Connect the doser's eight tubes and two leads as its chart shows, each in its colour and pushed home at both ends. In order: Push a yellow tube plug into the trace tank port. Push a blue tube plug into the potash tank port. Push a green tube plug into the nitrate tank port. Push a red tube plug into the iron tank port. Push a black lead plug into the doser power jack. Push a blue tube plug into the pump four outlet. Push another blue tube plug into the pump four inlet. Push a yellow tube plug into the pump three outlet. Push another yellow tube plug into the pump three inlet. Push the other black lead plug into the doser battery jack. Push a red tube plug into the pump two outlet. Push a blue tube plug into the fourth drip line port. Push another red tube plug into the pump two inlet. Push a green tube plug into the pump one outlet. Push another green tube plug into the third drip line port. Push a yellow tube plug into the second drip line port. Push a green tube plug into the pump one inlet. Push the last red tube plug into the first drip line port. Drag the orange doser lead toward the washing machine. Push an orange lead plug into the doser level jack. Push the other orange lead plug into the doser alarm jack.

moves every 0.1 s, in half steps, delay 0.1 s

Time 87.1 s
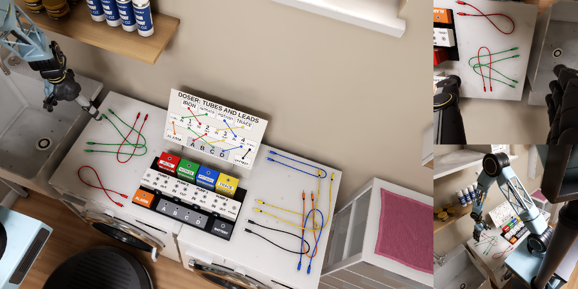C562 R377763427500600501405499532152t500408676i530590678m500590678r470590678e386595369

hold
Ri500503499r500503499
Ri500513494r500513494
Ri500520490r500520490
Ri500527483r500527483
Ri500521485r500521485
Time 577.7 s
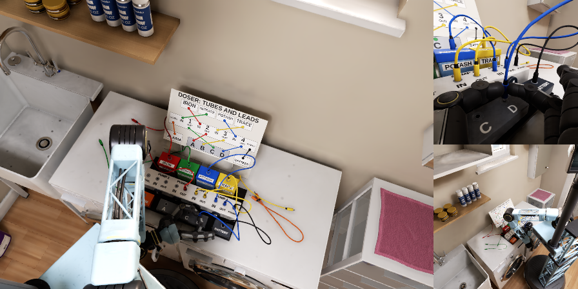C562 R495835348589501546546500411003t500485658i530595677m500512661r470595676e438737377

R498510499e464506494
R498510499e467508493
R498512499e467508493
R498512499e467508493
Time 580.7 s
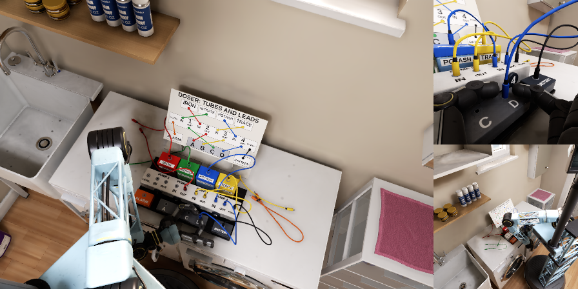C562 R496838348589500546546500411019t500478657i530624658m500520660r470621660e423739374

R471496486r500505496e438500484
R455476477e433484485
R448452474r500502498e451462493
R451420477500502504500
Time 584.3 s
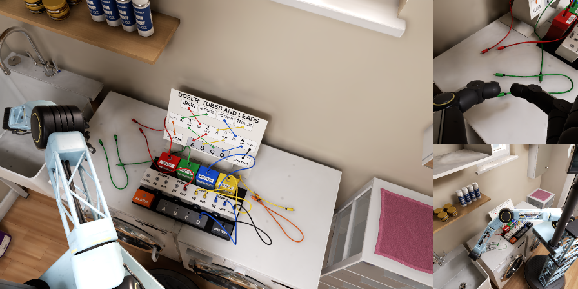C562 R374815435573564522529499404015t500479658i530625657m500518660r470625657e399700368

R566528550487540532500
R574530557489544537500
R577532559491546541500
R581534561493548542500
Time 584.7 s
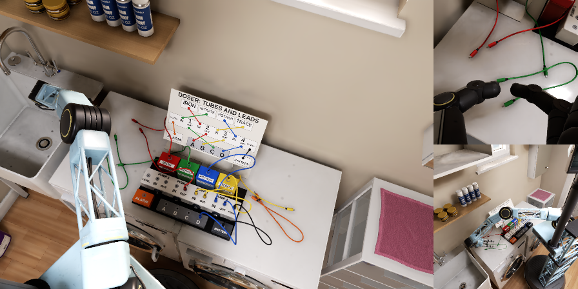C562 R388821445559581495500494400015t500479658i530625657m500518660r470625657e413708374

R582534559497548542500
R580534558502548542500
R581534556504548541500
R582538555507546541500
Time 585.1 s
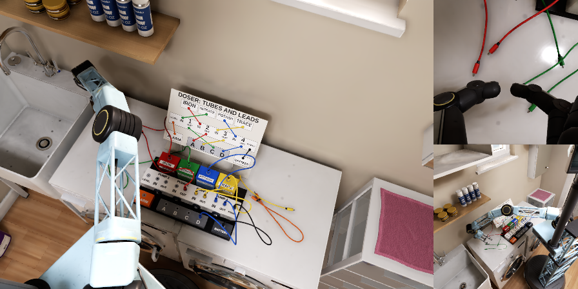C562 R405830459524594477465487407015t500479658i530625657m500518660r470625657e438721379

R577542552513546539500
R558552539513540535500
R539558524512532527500
R518558512507518516500
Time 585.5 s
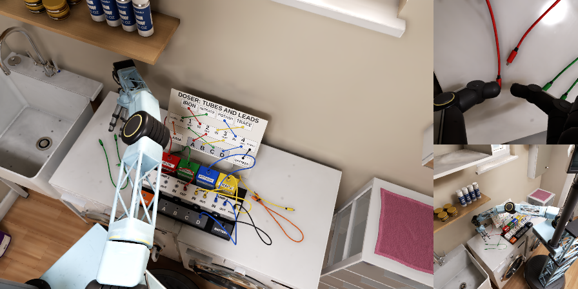C562 R417838467497598481445482418015t500479658i530625657m500518660r470625657e453727379

R505548503
R498530499
hold
hold
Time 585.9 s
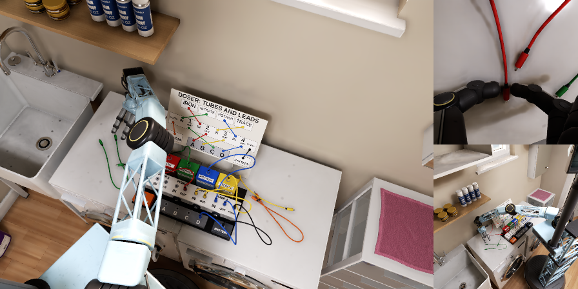C562 R418847468492598483442482421015t500479658i530625657m500518660r470625657e456734378

R501500498
R498500499503500499500
R496502500507498499500
R494504499509494500500
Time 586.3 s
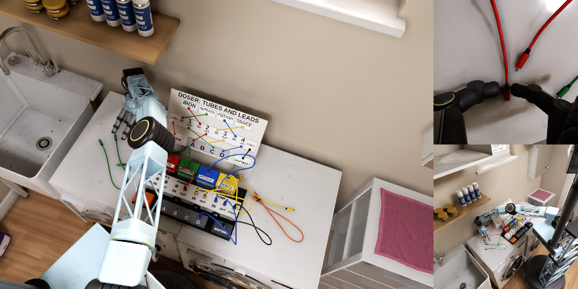C562 R418847468492599485442484420015t500479658i530625657m500518660r470625657e458732378

R490506497512492500500
R489506496513492501500
R491506495512494500500
R496506500
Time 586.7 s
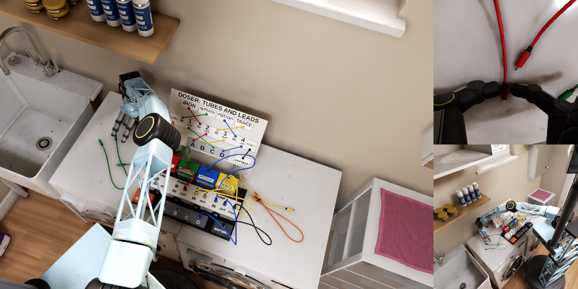C562 R416848468493599493446490416015t500479658i530625657m500518660r470625657e462728378

R495508502502498501500
R495508502
R495506502
R495506502
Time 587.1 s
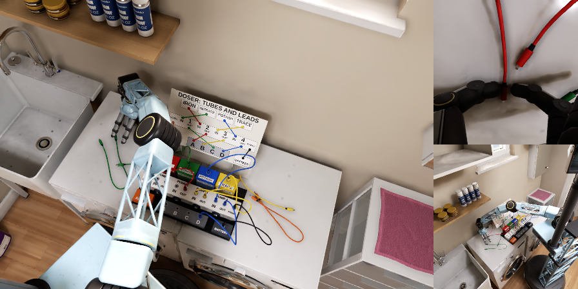C562 R415850468493600494447491416015t500479658i530625657m500518660r470625657e462728378

R495510502
R501500498
hold
hold
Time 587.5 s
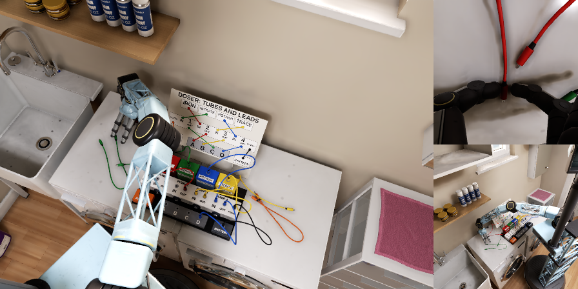C562 R414850468493600494447492416014t500480657i530625657m500518660r470625657e462728378

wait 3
R501500498
R501498498t500501501m500498500
Rt500505500m500495500
hold
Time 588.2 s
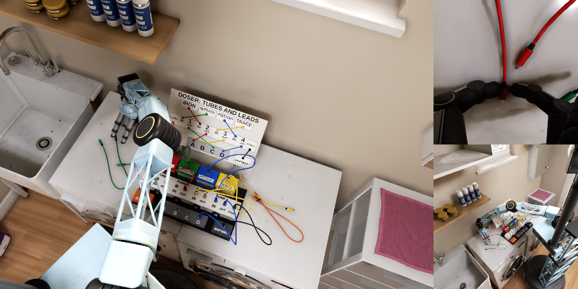C562 R414850468493600494447491416014t500480658i530625657m500517660r470625657e462728378

Rt500505500m500495500
Rt500504500m500495500
Rt500501498i500497502m500495497r500498502
Ri500495504r500495504
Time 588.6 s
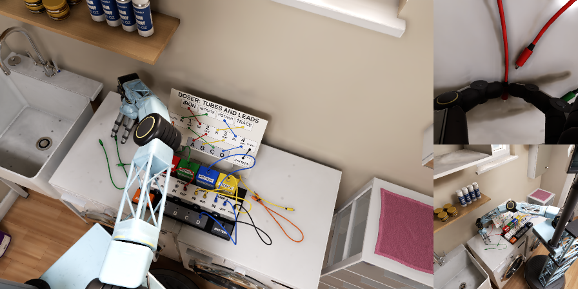C562 R414850468493600494447491416005t500484658i530625657m500513661r470625657e462728378

R500500500t500503498i500495505m500494497r500494505
Ri500496504r500495504
R500496500t500504499i500496503r500496503
R500492500i500498501m500494497r500496503
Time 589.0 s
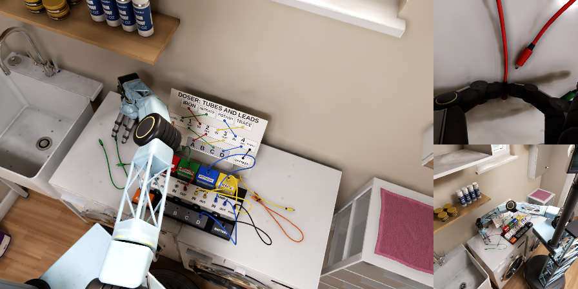C562 R414850468493600494447491416004t500484657i530620661m500512660r470619661e462728378

R500486500t500504498i500499501m500493496r500496503
R500482500t500505498i500497502m500492496
R501478498t500505497i500495504m500491495r500497502
R501478498t500506497i500498502r500497502
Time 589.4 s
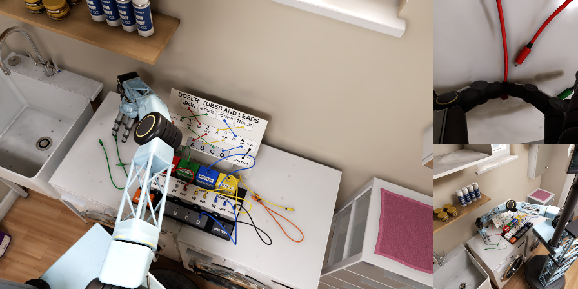C562 R414847468493600494447491416004t500484658i530617663m500512660r470615665e463726379

R500484500i500497502m500490495r500497502
Rt500507496i500499501m500489494r500497502
R500500500
Rt500508496i500499500m500487493r500497502
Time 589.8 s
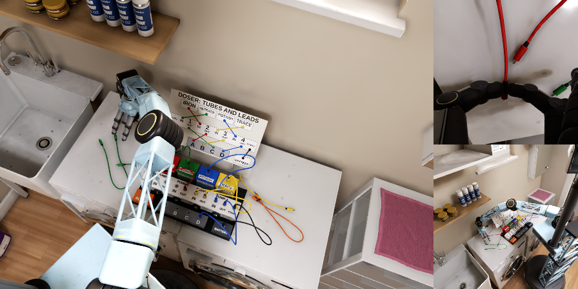C562 R414844468493600494447491416004t500485658i530614666m500512660r470611667e464724379

R501494498i500501499m500486492r500497502
R500474500497498496500t500509495i500501499r500497502
R498452499494492490500i500496502m500485491r500497502
R492440493488482480500
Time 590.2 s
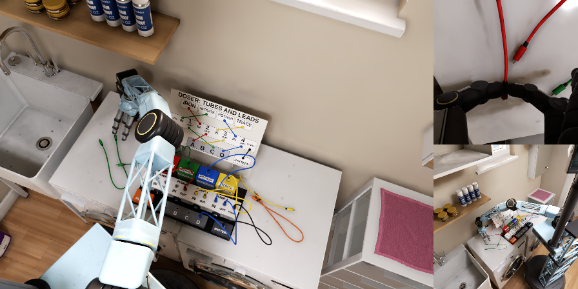C562 R414842468494600494447491415003t500485658i530614666m500511660r470609669e464723379

R487438486482472467500t500510494i500495503m500484490r500497502
R482436479480468457500i500495503m500483490r500497502
R474436472482464451500
R477436467485464448500t500511493i500495503m500482488r500497501
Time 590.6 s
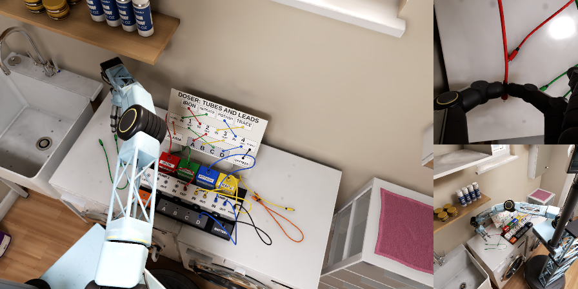C562 R413830465516597484461491408003t500485658i530607670m500511660r470606671e448718380

R477438464488464448500
R478442461491464447500t500512493i500496502m500480487r500497501
R479444459493464446500
R485444453498464446500t500513492i500497501m500479486r500498502
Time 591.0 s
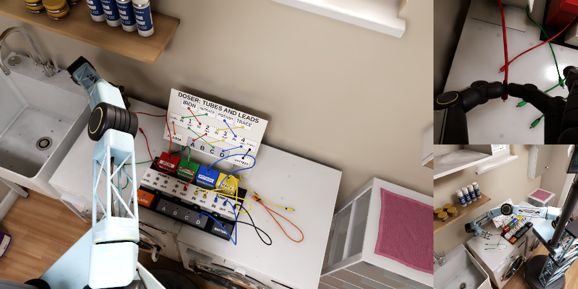C562 R409817458553584486484493402003t500485658i530603672m500511660r470602672e429713378

R491448447500464447500
R498454442504464447500t500514491i500497501m500478485r500497502
R503460437509464448500
R506464435510464449500t500515491i500497502m500476484r500497501
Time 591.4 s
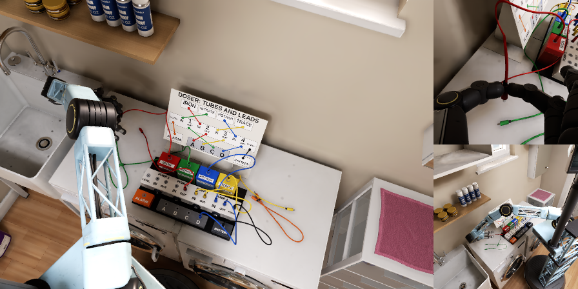C562 R408806448581559504508496400003t500485658i530599674m500511660r470600674e417701375

R510466432515464449500r500497501
R512466433518466451500
R511464431519468453500i500498501m500476483r500498501e431474468
R512454420515474465500e423452457
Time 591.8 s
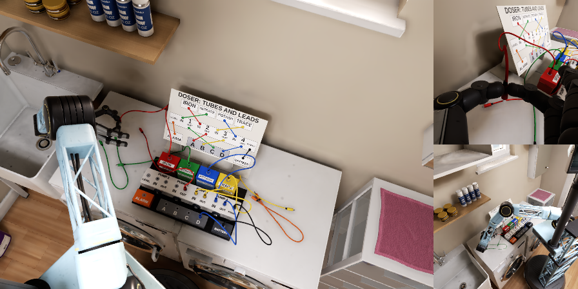C562 R410798435591526532534499406003t500485658i530596675m500511661r470596675e407691370

R518446407511484476500e432436453
R530442393507494488500e448420450
R544452387e474424460
R565476392e500446479
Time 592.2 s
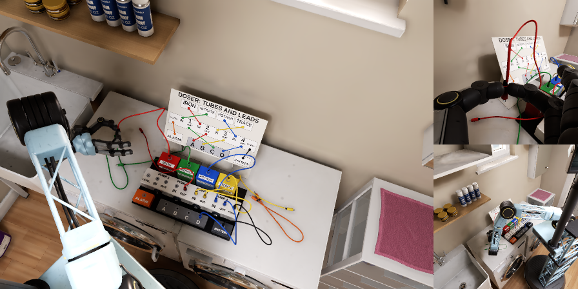C562 R414788417588507547547500412003t500485658i530595676m500511661r470595676e394678361

R586504399
R596522405
R599528409
R601532410
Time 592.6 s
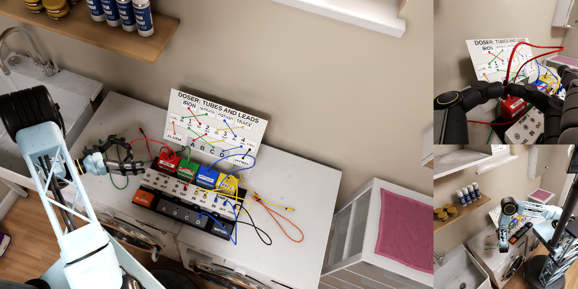C562 R430787396588506547547500412003t500485658i530595676m500511661r470595676e395670359

R605536419
R612548443
R612562468
R599580486
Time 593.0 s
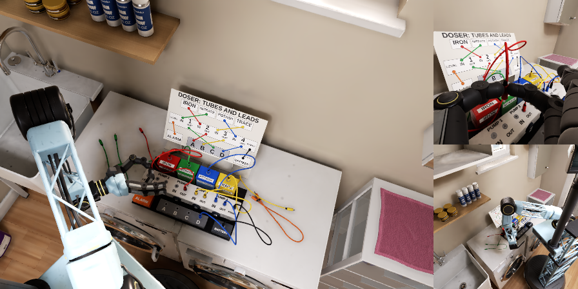C562 R451795380588506547547500412003t500485658i530595676m500511661r470595676e400677364

R578596495500502500500
R546600500
R521596503
R510578503
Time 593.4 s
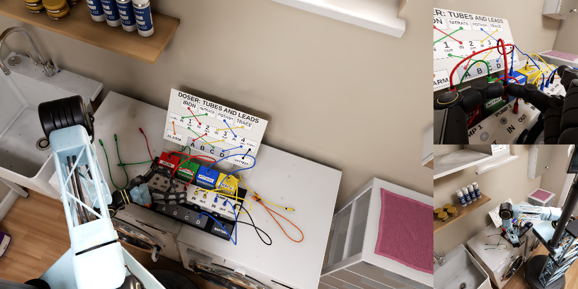C562 R468814379589505546546500411003t500485658i530595676m500511661r470595676e405697371

R508556502
R505528503
hold
hold
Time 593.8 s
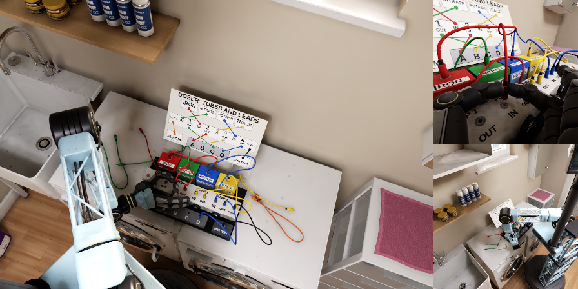C562 R469826380589505546546500411003t500485658i530595676m500511661r470595676e406710372

hold
R501500498
R501504498
R501506498499498502500
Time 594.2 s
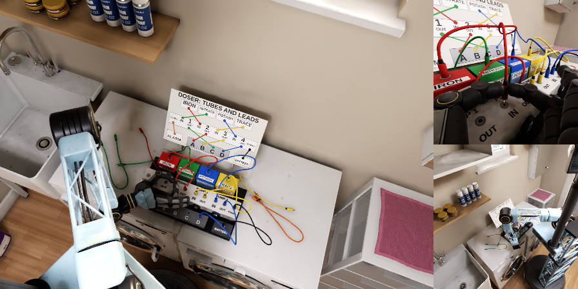C562 R469826380589506546546500411003t500485658i530595676m500511661r470595676e406709372

R503508499
R503508499
R503510502
R503510502
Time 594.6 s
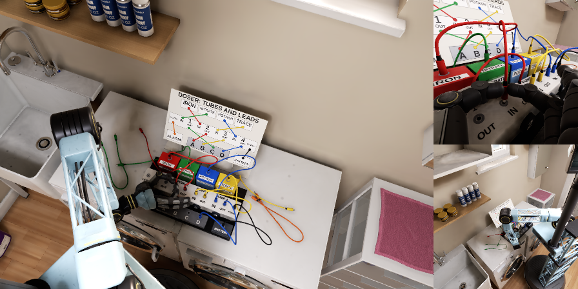C562 R470828379588507547547500412003t500485658i530595676m500511661r470595676e406710372

R503510499
R497508496
R495510497
R495510497
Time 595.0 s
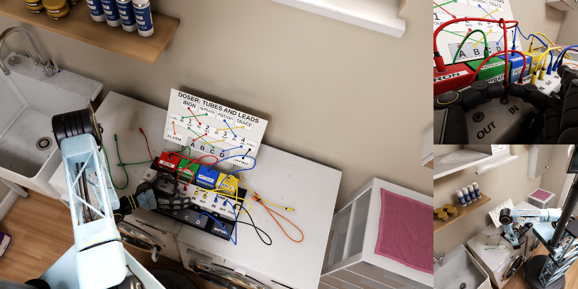C562 R470830380588507546547500411003t500485658i530595676m500511661r470595676e407712372

R495512497
R497512498
R497514498
R497516498
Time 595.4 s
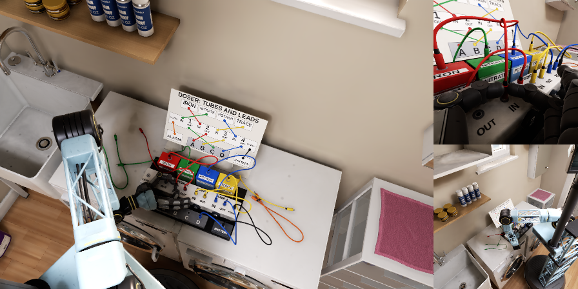C562 R470831380588506546547500411003t500485658i530595676m500511661r470595676e406714372

hold
hold
R500500500
hold
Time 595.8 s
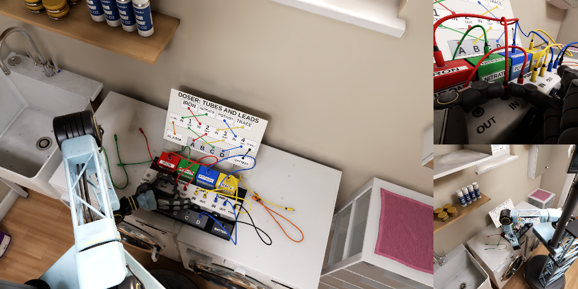C562 R470832380588507546546500411003t500485658i530595676m500511661r470595676e407714372

hold
hold
R500500500500500500500
hold
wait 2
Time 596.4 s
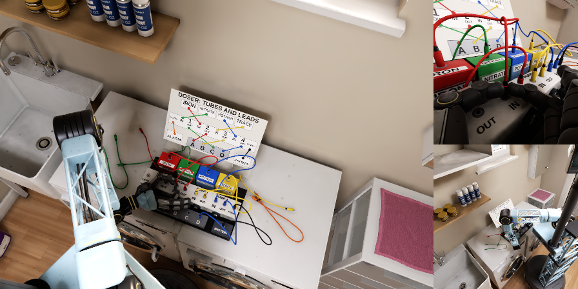C562 R470832380588507546547500411003t500485658i530595676m500512661r470595676e407714372

Rt500513492m500479486
Rt500505497m500491495
Rt500499500m500499500
Rm500501500
Rt500499500
Rt500499500m500501500
Rt500497500m500502500
Rt500493500i500507497m500507500r500507497
Rt500492500i500516491m500510499r500517491
Rt500496500i500517490m500506499r500522486
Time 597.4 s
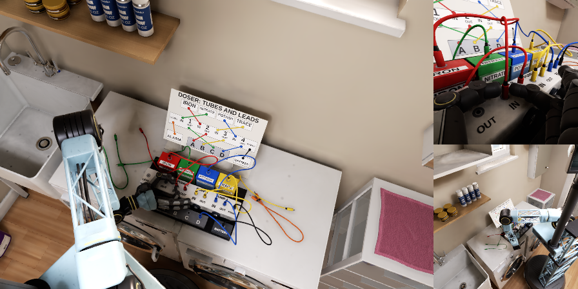C562 R470832380588508546547500412013t500480658i530599674m500517661r470599675e407714372

Ri500516489m500502500r500519487
Ri500514490m500499500r500513490
Ri500510492r500507494
Ri500507494r500504496
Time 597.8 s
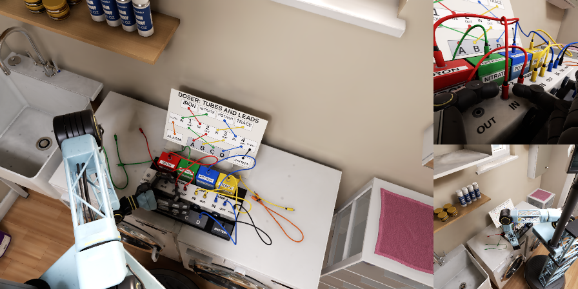C562 R470832380588508546547500411020t500477658i530619661m500521660r470621660e407714372

hold
R486500492501500498500
R469498483i500501499
R455478475
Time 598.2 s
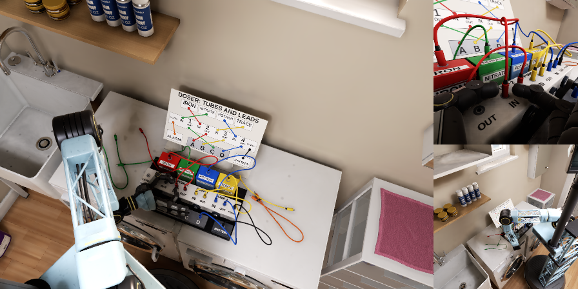C562 R468832379588507547547500412019t500477658i530624657m500520660r470624657e406714372

R449452472
R455426477498504503500
R466414483494508510500
R474412493491512516500
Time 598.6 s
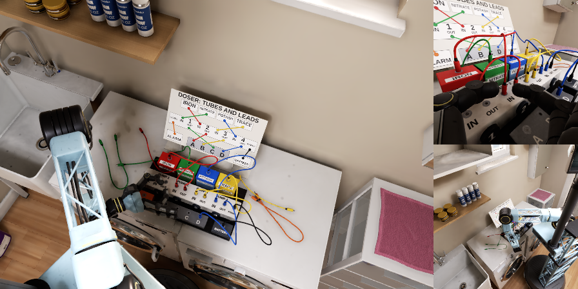C562 R458820374589509545546500411019t500477658i530624657m500520660r470624657e401705370

R475422509490516522500e570368498
R472432526489518528500e588368494
R475436537490520531500t500501500m500498500
R467438543489522533500t500501499i500500501m500498499r500500501
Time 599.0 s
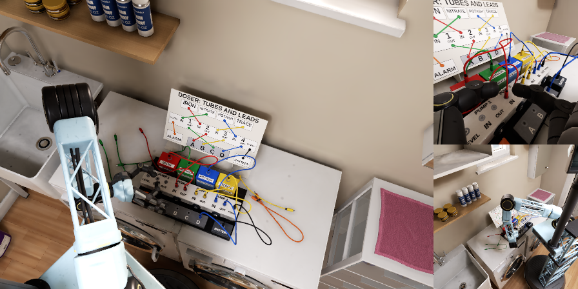C562 R453805376590528535536500407019t500477658i530624657m500520660r470624657e413678369

R457438552489522537500t500504498i500498502m500495497r500497503
R451434560490524543500t500500499i500500501m500499500r500501500
R447428567491528550500t500501499i500498501m500497499r500499501
R440422574491530552500t500499501i500501499m500501502r500502499
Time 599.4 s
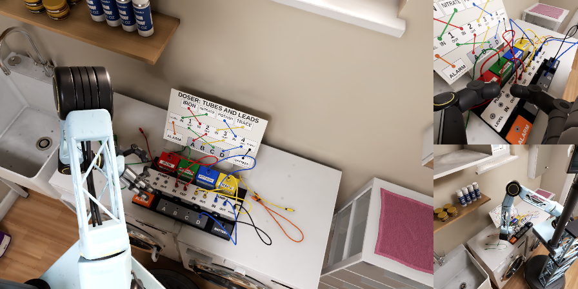C562 R443792386583554517520500402014t500479657i530624658m500517659r470624658e430653362

R440418579494530556500m500499500
R441420577498530556500t500501501m500502501
R442420575500530557500
R443420574503530557500t500501500
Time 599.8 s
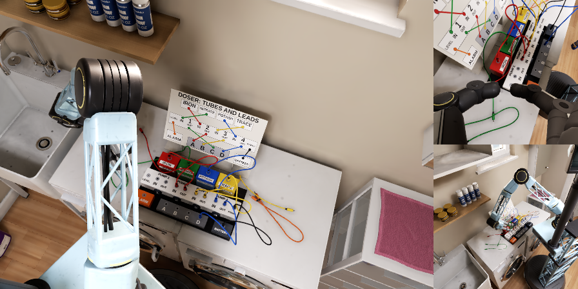C562 R430776401558581499498500400015t500479658i530624657m500517660r470624658e450637353

R444420576507530557500
R446424573509530553500
R450430566511528550500
R456438558511524545500
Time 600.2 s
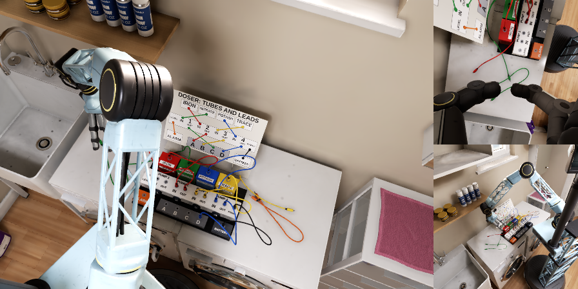C562 R417760416523597495477500403015t500480658i530624657m500518660r470624658e465632347

R466452545510518535500
R478466531509512525500
R489484517
R497496505502502505500
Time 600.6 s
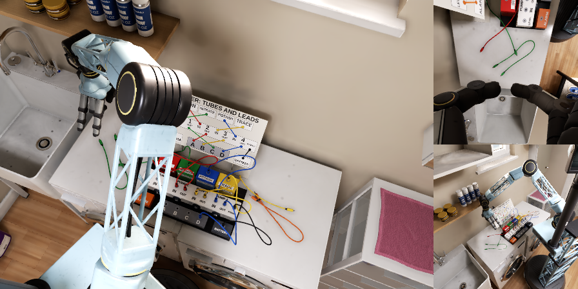C562 R410751424501600500466500406015t500480658i530624657m500518660r470624658e473630344

hold
hold
hold
R490512476500506500500
